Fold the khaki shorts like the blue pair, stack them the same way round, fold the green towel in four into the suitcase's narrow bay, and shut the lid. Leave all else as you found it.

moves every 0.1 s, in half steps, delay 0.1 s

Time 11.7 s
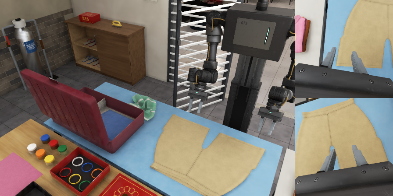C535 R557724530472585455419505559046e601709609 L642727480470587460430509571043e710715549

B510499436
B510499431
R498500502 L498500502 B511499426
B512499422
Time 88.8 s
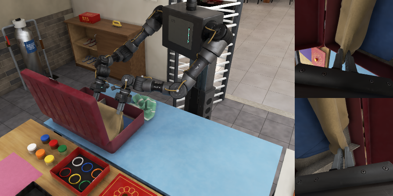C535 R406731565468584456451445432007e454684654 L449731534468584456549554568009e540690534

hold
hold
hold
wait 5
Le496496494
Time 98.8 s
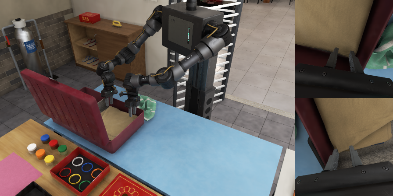C535 R424756593492599490442487419030e458688654 L468756562492599489557513581030e521668536

L500498500e474456498
L500498500e476454499
Le476454503
Le476454508
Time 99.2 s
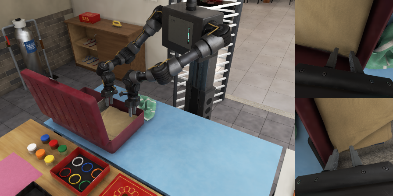C535 R424756593492599490442487420030e458688654 L468756561492599489558513581030e516659536

Le477454511
R500488500497500501500 L500488500497500501500e484458505
R499470497493500505500e488492519 L499470497493500505500e487462498
R499456497489500508500e480486535 L498456499489500508500
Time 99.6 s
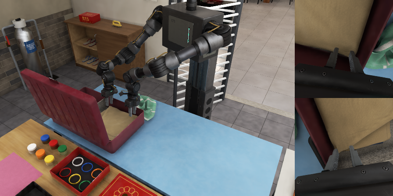C535 R424752592490599487442483420030e458688656 L467752561490599486557517580030e512651537

R500452500486498511500e479486545 L501452498487500509500
R502452501486498511500e482488549 L501452503486500511500
R503454504486500511500e484486548 L503452504485500512500
R503456504487500509500e484484548 L503456504486500511500
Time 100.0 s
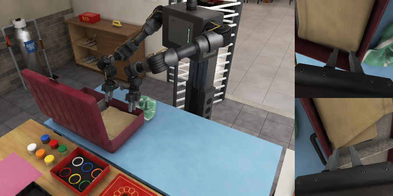C535 R424743593482596477445471422030e454685665 L468743562483596476555529578030e510644537

R504460505487500509500e485482546 L503460504487500509500
R503468504490500506500e487484538 L503470504488500505500
R503476504491500504500e490486529 L502476505491500504500
R502486501e493492519 L501486503
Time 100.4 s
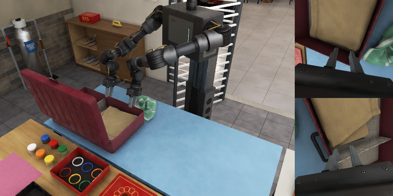C535 R425737593478593470446463424030e451682673 L468737562479593470554537576030e508640539

Re496496507 L500494500499500502500
hold
L501500498
hold
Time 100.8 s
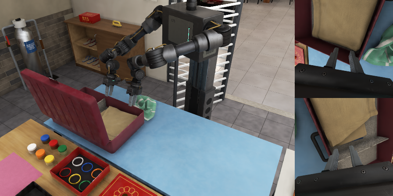C535 R425736593478593470446463424030e451681673 L468736562478593470554537576030e508640539

R505500503499500502503 L504500502
R519500512499502502500e496496516 L514500507503498504500
R538500522500506500506e492488525 L529500513509496509500
R555500533500510500500e490482533 L544502516513496514500
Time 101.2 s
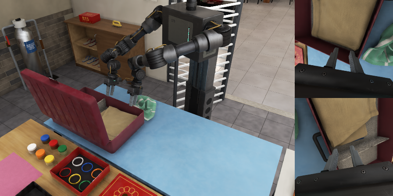C535 R430737596477593470444462426036e450680676 L472736564475593473551537578030e509640537

R567502536500512500503e490480533 L552504517516496517503
R570502538500512500500e488478528 L554506518518494518500
R565502535500512500504e485476517 L549506518518494518500
R557504534500514500500e487478509 L545510518518494518500
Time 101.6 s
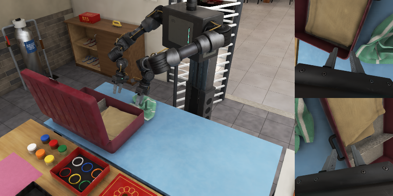C535 R442737603474592472439462431043e448676682 L481737567465592481544533583033e513644528

R553508529501514498500e487482498 L544514516519494516500
R547512526505512494500e487484486 L540516514518490514500
R545520523507510490504e487486478 L539524511520488510500
R543534522511512488500e486488475 L539538511521486506500
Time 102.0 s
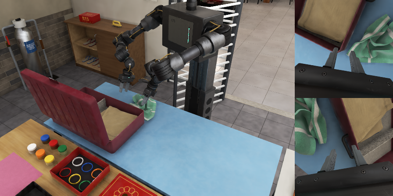C535 R452739609475594476432465436047e445673680 L490741570457590491535526590033e518650521

R540550523513512484500e489490474 L540554509523484503500
R533560519514512485500e490490475 L533564510523484503500
R527562514513510484503e493494474 L523568507521486502500
R520562510514508482500e494494472 L512568504520488501500
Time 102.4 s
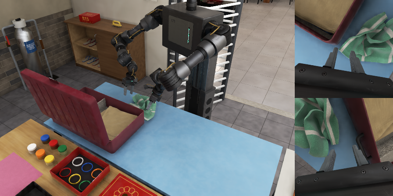C535 R459751612483598487424478439050e443671675 L496753572456590500524512596033e528662513

R512562508514506480500e497498471 L501564503518490500500
R505554503514504482500 L489556503513494500500e533538492
R504550502513502484500 L483552503510496498500e532540498
R504538502509502487500 L481540502e521532504
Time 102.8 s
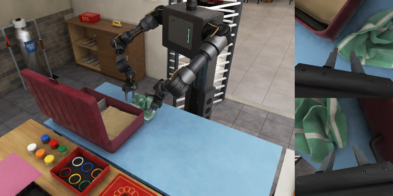C535 R461763613495600497420494440050e444672670 L495765573456590506519503598033e535670511

R502526501507502490500 L487526500505498498500e508516506
R502512501 L493512501
L497504501
hold
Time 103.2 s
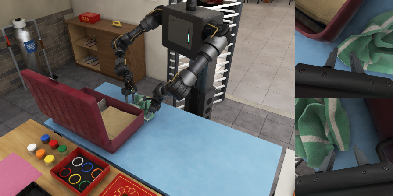C535 R461766614500600500419500441050e444674668 L493769573457590508518500598033e536672512

hold
R500500500 L500500500
R496502500 L499502502501500503500
R494506499 L498504504500500504500
R492510498500498500500 L500506504501500507500
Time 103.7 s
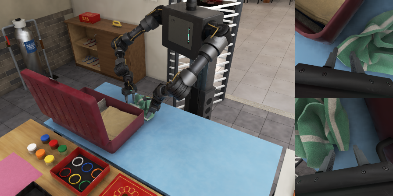C535 R460766614499600500419500441050e444674668 L493769573456589508518500598033e536672512

R494514499 L499506506503502508500e518516496
R496516500 L498506504
R498516499 L498506504501500503500e518518500
R501516498 L497506505e510514503
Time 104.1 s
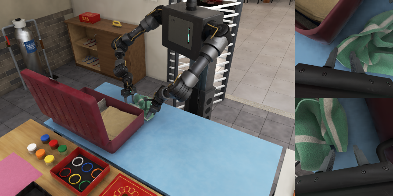C535 R459770613500600500420500440050e445675667 L493770574453588509519500598033e539675512

R502514501 L498506504
R502512501 L499504502
R500508500
hold
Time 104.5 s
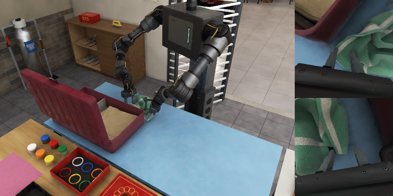C535 R460772613500600500420500440050e446676667 L492771575452587509519500598033e540677512

L500500500
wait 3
R500502500 L500502500
hold
R500504500 L498502499
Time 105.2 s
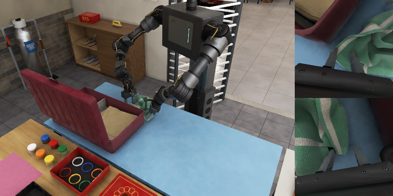C535 R460772613500600500420500440050e446676667 L492772575452587509519500598033e540677512

R500504500 L497502501
R500504500 L497504501
R500504500 L499504502
R500504500 L500504500
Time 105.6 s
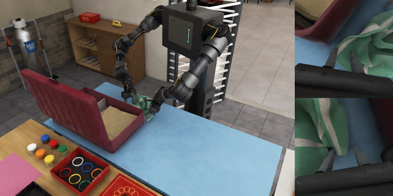C535 R459773613500600500420500440050e446676667 L492772575452587509519500598033e540677513

R500504500 L499502502
R500504500 L497502501
R500506500 L497502501
L498504499
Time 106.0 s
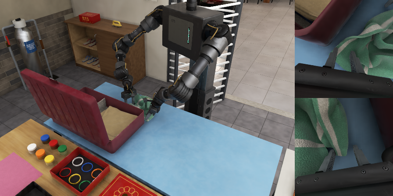C535 R459774613500600500420500440050e447677667 L491773575452587509519500598033e540677513

hold
hold
L498502499
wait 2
R500502500500500500500
R500504500
R500504500500500500495 L498504499500500500497
hold
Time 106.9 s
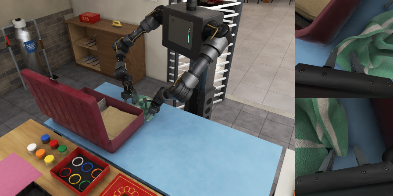C535 R460774613500600500420500440050e447677667 L491773575452587509519500598033e540678514

hold
hold
R498504499500500500495 L500504500500500500496
hold
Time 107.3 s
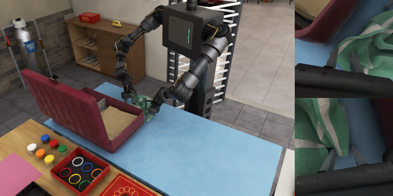C535 R460774613500600500420500440041e447677667 L491773575452587509519500598027e540678514

R496504498
L498504499
R496504498499502502495 L498504499500500500497
L499504502
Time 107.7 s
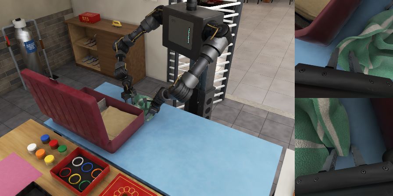C535 R460774613501600500420501440036e447677667 L491773575452587509519500598024e540678514

R496504500499500502494 L500504500500500500496
R495504497
L498506499
hold
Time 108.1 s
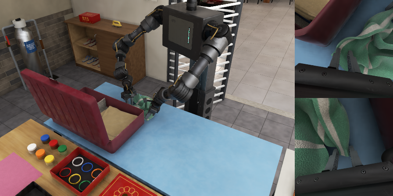C535 R459774613500600500420500440030e447677667 L491773575452587509518500598020e540678514

R497504501500502500495 L500504500499500497497
R496504500
R496504500500500500494 L500506500500500500496
R496504498
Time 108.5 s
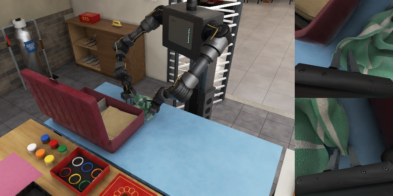C535 R459774613501600500420501440020e447677667 L491773575452587509518500598013e540678514

R496504498
hold
R496504498501500503495 L500506500501500498496
hold
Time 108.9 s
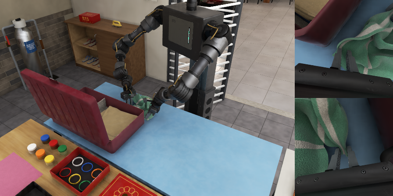C535 R459774613500600500420500440015e447677666 L491773576452587509518500598010e540678514

R496506498500500500494 L500504500499500497497
hold
R496504498 L500506500500500500503
hold
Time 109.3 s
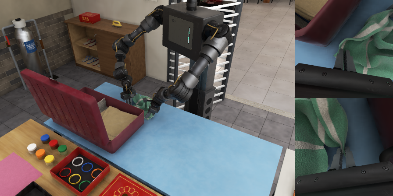C535 R459774612501600500420501440010e447677666 L491773576452587509518500598005e540678514

R496504498499500502497 L500506500500500500497
R496504498499500502497 L500506500500500500497
R496504500
R496504500
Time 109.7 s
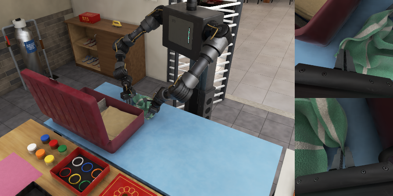C535 R458774612500600499420500440008e447677666 L491773576451587509518500598003e540678514

hold
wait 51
R497494501 L502494501498502499500
R499482502498498504500 L502482501496504498500
R503466504496496507500 L504468500494506499500
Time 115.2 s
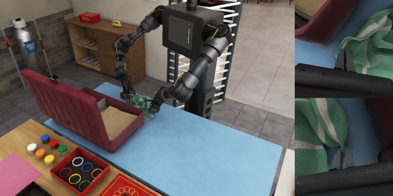C535 R458773612499600499420499440008e446676667 L491772576452587509520501598003e540677514

R509456505496494507500 L506458501493508501500
R512452506495494506500 L511456501492508503500e488476489
R513452505494494508500 L511456501492508503500
R512456506494498508500 L508458497492508503500
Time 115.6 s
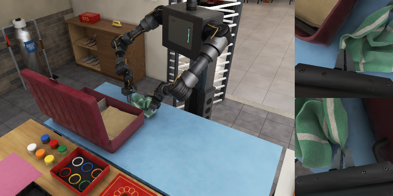C535 R460762613493600494423491437007e444673671 L493762576451587507526507596003e538673511

R513458505495500509500 L509460496490508502500
R518460505493504510500 L511462492490510502500
R523462503492508512500e490484493 L513462491487512503500e490478493
R527464505492510512500e486478479 L515464488487512504500e490478493
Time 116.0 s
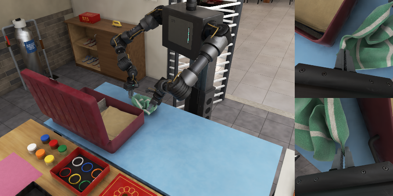C535 R463755614487599490422484440007e442670672 L495755575450587504531513594003e537669509

R530464502491512513500e485476459 L518464487487512504500e493480492
R533466501492512512500e489482443 L522466484487510503500e497486489
R537466498492510512500e493480422 L520466483489510503500e498486490
R537470498495510511500e494470398 L520470483489510503500e499490493
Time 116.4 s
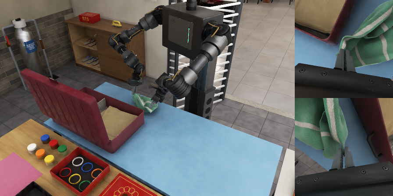C535 R470748615477596485420473447007e440666662 L499747572448585501538522590003e536666507

R532476498495508511500e496454375 L519476485489510503500
R525482499495506509500e503450376 L517482489492508503500
R515488501497506505500e509456399 L512488490495504502500
R506494501e508474444 L505494496497502501500
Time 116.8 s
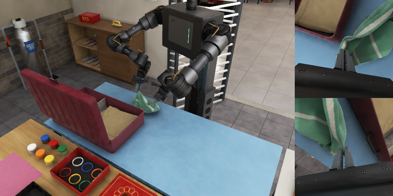C535 R476744614471594483419466452007e440657639 L503743569446584499542528586003e536664505

hold
hold
hold
R502500501
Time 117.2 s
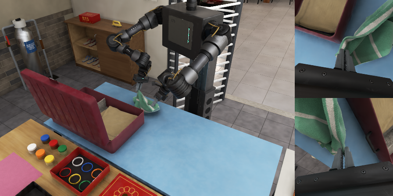C535 R476743615471594483419466452007e441656636 L502743569446584499543528586003e536664505

hold
hold
hold
hold
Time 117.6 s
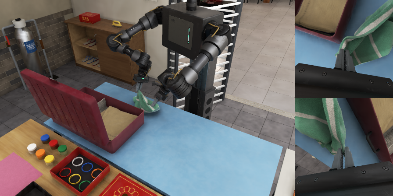C535 R476743615471594483419467452007e441656636 L503743569446584499543528586003e536664505

B500500505
B500500514
B500500526
R502500496 L504500497 B500500537
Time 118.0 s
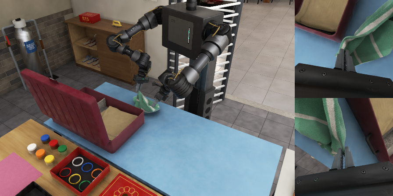C535 R476743611472594482420467449007e440656631 L504743567446584497539528587003e540664504

B500500548
B500500557
B500500564
R501500498 B500500570
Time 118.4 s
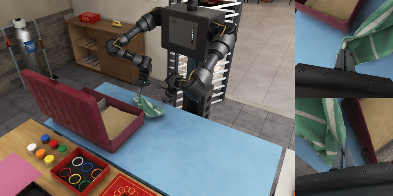C535 R480743595475594478430467437007e441656610 L515743556448584488525528593003e560664500

L501500498 B500500575
L501500498499498502500 B500500579
B500500580
B500500582
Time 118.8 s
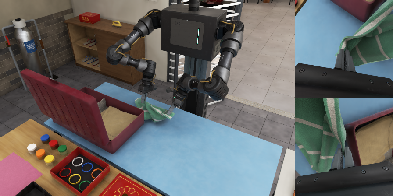C535 R489744574480594473446467423007e448656579 L532743544451584476503529596003e589665500

R500498500498498501500 B500500579
B499500577
B499500571
B500500565
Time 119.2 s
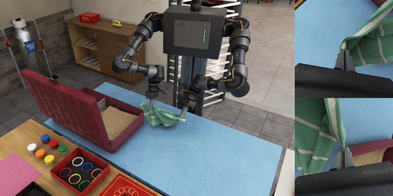C535 R503743556487594468465466413007e462656552 L552743536458584466481529594003e617665507

R499500503 B500500557
B500500548
B500500538
B500500528
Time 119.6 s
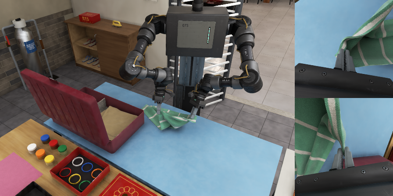C535 R514743546492594467478466409006e474656536 L565743534463584460467529590003e634665514

L498500501 B500500516
R497500503500502500500 L496500501
hold
R498500501
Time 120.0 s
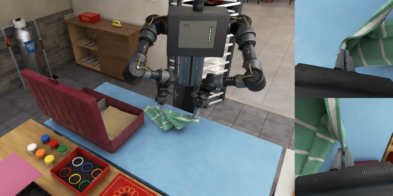C535 R515743545492594467480466408006e477656533 L567743534465584459465529589003e637665516

hold
hold
hold
hold
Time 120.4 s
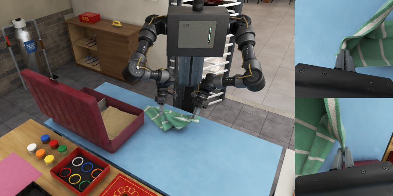C535 R516743545492594467480466408006e477656533 L567743534465584459465529589003e636665516

hold
R498488486498496501500e499476490 L502488491498498499500
R498474469496494501500e500450479 L505474482497496497500
R499460451494490500500e495424474 L506462469495492495500e464486491
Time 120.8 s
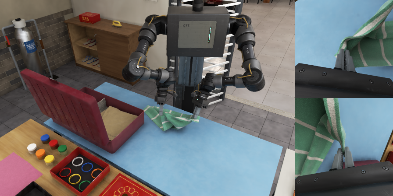C535 R515741542493593465482464408006e477651531 L567741532466584458464530588003e636665516

R500452438492488500500e483420482 L507454459495490495500e436450480
R498446432492486500500 L508448452492488494500e421418468
R497446430492486500500 L509446450492488492500e421398468
R499448430492486500500 L511448449492488492500e432392473
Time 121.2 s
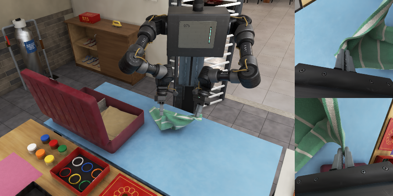C535 R515730527496591459492459409006e471637529 L569729522473583451459536584003e623651511

R502452431492488500500 L511452449494490493500e449390481
R507452428492490500500e464470512 L514454444495492495500e471392485
R508454425494492500500 L515454442495492495500e492410486
R508458423494494500500 L515458442495494497500e522438488
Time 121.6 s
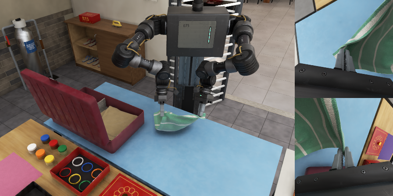C535 R516721514499589455497455411006e464629532 L572721513478582447456540580003e616630507

R507458421494494500500 L512458439495494497500e536452486
R510462423494494500500 L514460436495494497500e541458489
R511460420494492500500 L513460434495494495500
R512462422494492500500 L515462434495494495500
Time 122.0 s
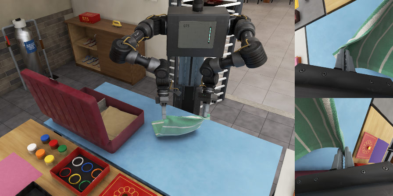C535 R518713498501587451501451413006e462624532 L574713500482580443454544577003e624621505

R511460420494494500500 L513462434495494497500
R512460424494494500500 L513462434497494497500
R513460426494494500500 L513460434495494497500
R513456426494494500500 L515456436495492497500
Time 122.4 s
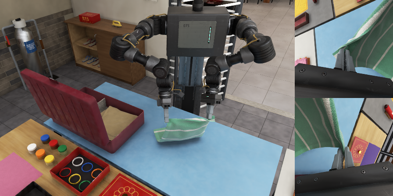C535 R520705482504585448505448415006e463620532 L577705486486579441452547574003e632615505

R510454431494494500500e514472492 L515454440495494497500e521460502
R507450436492494500500 L513450442495494495500
R506448440492494500500 L510448445495494495500
R505442443492496500500 L508440446493496498500
